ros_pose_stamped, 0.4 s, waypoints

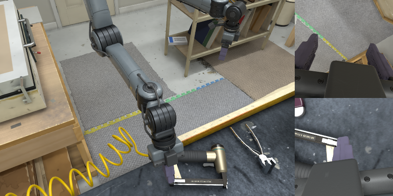R 503 -605 66, 30 -30 -91, -71 -71 0, 0. L 537 103 76, 0 0 -100, 0 -100 0, 94. Base. Camera 555 -901 733, -27 63 -73, 92 40 0
right_pose: {position: {x: 0.5031, y: -0.6053, z: 0.0665}, orientation: {x: 0.902, y: -0.374, z: 0.200, w: 0.084}}
right_gripper: {position: 0.0000}
left_pose: {position: {x: 0.5368, y: 0.1030, z: 0.0755}, orientation: {x: 1.000, y: 0.000, z: 0.000, w: 0.000}}
left_gripper: {position: 0.0940}
base: {forward: 0.0000, left: 0.0000, turn_left: 0.000}

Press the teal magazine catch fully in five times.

right_pose: {position: {x: 0.5066, y: -0.6076, z: 0.0401}, orientation: {x: 0.902, y: -0.374, z: 0.201, w: 0.084}}
right_gripper: {position: 0.0009}
left_pose: {position: {x: 0.5367, y: 0.1032, z: 0.0753}, orientation: {x: 1.000, y: 0.000, z: 0.000, w: 0.000}}
base: {forward: -0.0002, left: 0.0002, turn_left: 0.000}
